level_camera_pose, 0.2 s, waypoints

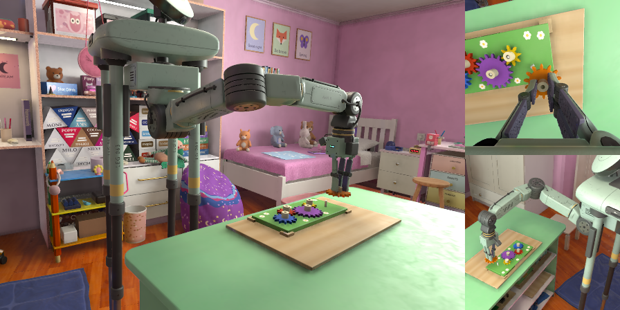R 334 242 936, 1 100 -1, 86 0 51, 18. Base. Camera 1100, 1 17 99, 100 -4 0
R584560484501600499586500551018 B500500500

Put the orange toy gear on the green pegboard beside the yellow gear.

R576563486500600499585500552014
